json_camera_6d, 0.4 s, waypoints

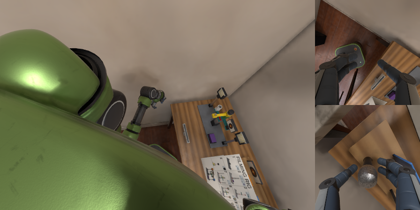R 744 683 739, 1 44 90, -92 -35 18, 46, tips 0 -32 146, 12 31 147, -12 31 146. L 6 -7 888, 0 44 90, 84 -49 24, 46, tips 0 32 145, 12 -31 146, -12 -31 147. Base. Camera 1030, 0 -44 -90
{"right": {"position": [0.744, 0.683, 0.739], "rotation": [-0.396, 0.827, -0.398, -0.918, -0.352, 0.182], "gripper": 0.046, "thumb": [0.000, -0.032, 0.146], "index": [0.012, 0.031, 0.147], "middle": [-0.012, 0.031, 0.146]}, "left": {"position": [0.006, -0.007, 0.888], "rotation": [-0.541, -0.757, 0.366, 0.841, -0.485, 0.239], "gripper": 0.046, "thumb": [0.000, 0.032, 0.145], "index": [0.012, -0.031, 0.146], "middle": [-0.012, -0.031, 0.147]}, "base": [0.000, 0.000, 0.000]}

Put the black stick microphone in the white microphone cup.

{"right": {"position": [0.744, 0.683, 0.739], "rotation": [-0.396, 0.827, -0.398, -0.918, -0.352, 0.182], "gripper": 0.033, "thumb": [0.000, -0.025, 0.146], "index": [0.012, 0.024, 0.147], "middle": [-0.012, 0.024, 0.146]}, "left": {"position": [0.006, -0.007, 0.888], "rotation": [-0.541, -0.757, 0.367, 0.841, -0.485, 0.239], "gripper": 0.046, "thumb": [0.000, 0.032, 0.145], "index": [0.012, -0.031, 0.146], "middle": [-0.012, -0.031, 0.146]}, "base": [0.000, 0.000, 0.001]}
